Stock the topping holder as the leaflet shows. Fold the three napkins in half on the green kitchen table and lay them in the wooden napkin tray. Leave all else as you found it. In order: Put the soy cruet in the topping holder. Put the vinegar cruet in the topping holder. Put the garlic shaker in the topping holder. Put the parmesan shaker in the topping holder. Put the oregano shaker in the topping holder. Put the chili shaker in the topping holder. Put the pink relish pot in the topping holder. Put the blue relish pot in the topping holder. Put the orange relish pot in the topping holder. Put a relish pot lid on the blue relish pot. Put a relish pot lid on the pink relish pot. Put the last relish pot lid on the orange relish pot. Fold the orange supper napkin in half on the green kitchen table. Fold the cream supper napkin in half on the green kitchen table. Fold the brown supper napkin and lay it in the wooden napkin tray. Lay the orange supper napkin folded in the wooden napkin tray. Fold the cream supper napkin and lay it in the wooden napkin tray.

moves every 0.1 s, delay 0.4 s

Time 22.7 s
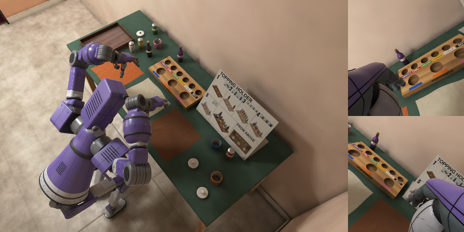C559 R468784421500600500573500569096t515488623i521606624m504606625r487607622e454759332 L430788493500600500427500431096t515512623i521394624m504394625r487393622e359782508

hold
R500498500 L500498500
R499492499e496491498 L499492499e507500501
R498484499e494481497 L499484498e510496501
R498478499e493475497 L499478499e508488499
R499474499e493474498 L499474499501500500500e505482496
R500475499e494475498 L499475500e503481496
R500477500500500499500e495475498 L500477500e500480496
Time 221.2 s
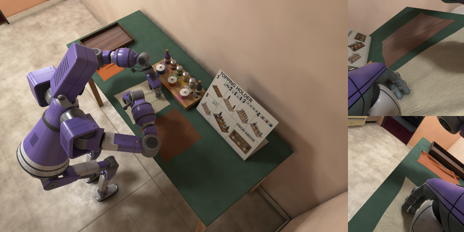C559 R423842469500600501440499580057t514510625i524583625m507583625r490540566e462801381 L461842495501600499440501580057t515490625i524418625m506417625r490460566e376795524

Ri500495500m500495500 Li500505500m500505500
Rt501500500i500495500m500495500 Lt500500499i500505500m500505500
Ri500494500m500495500 Li500505500m500505500
Ri500494500m500495500 Li500505500m500505500
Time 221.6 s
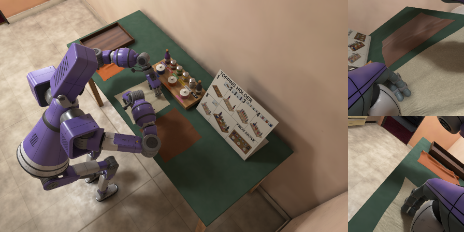C559 R424842469500600501440499580052t515511625i524578625m507579625r490540566e462801381 L461842495501600499440501580051t515489625i524423625m506423625r490460566e376795524

Ri499494500m500495500 Li500506500m500505500
Ri499493499m500495500 Lm500505500
Rt500501500i499495499m500495500 Li500507499m500505500
Ri500498499m500495500 Li500507499m500505500
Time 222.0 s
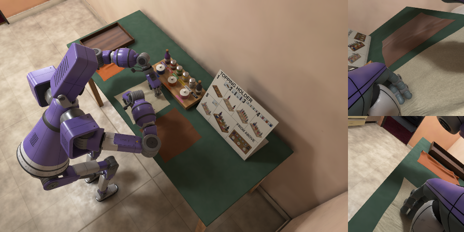C559 R423842469500600501440499580047t515511625i524574626m507572625r490540566e462801381 L461842495501600499440501580045t515489624i524429626m506429625r490460566e376795524

Rm500495500 Li500507499m500505500
Rm500495500 Lt500500501i500506500m500505500
Rm500495500 Li499505500m500505500
Rm500495500 Li499506500m500505500
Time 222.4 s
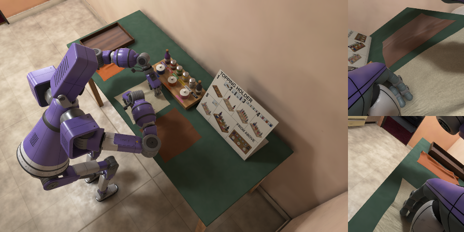C559 R423842469499600501440499580042t515511625i524569625m507566625r490540566e462801381 L461842494501600499440502580040t515489624i524432626m506436625r490460566e376796524

Rm500494500 Li499508499m500505500
Rm500494500 Li500503499m500505500
Rt500505500m499498499 Lm500505500
Rt501510499i500497500m499497498r500500499 Lm500505500
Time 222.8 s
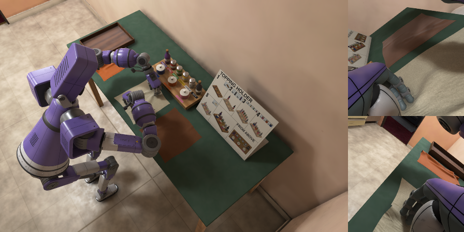C559 R423842469500600501440499580039t515511625i524570625m507561625r490540566e462801381 L461842494501600499440502580034t515488624i524437626m506442625r490460566e376796524

Rt501514498i499495499m499495497r500500497 Lm500505500
Rt501514498i499495499 Lt500492499i499502499m500501499
Rt501511499i499495499m500496499r500500497 Lt501486499i499505499m500503498r500500499
Rt500507500i500496500m500497500r500500497 Lt501484498i499506498m500504497r500500497
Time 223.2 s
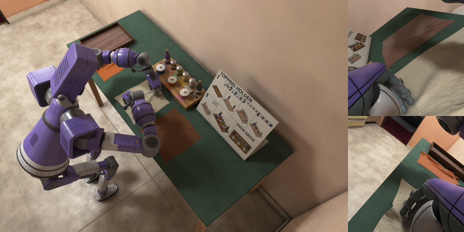C559 R423842470500600501440499580036t515512625i524570625m507557626r490540566e462801381 L461842495501600499440502580029t515488625i524441626m506448625r490460566e376795524

Rt500505500i500496500m500497500 Lt501486498i499505499m500504498
Rt500507499i500496500m500496500r500500497 Lt501489498i500504499m500504499r500500497
Rt500507499i500496500m500496500 Lt500493499i500503500r500500497
Rt500507499i500496500m500496500r500501497 Li500503500m500503500
